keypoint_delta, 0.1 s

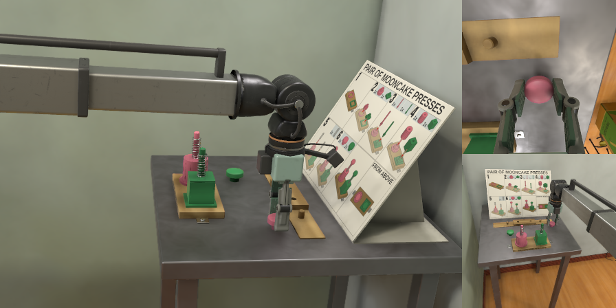R 121 481 1024, 0 100 0, 15 0 -99, 37. Camera 512, 2 33 94, 100 -7 0

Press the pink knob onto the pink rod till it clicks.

R483472518502500489499500509
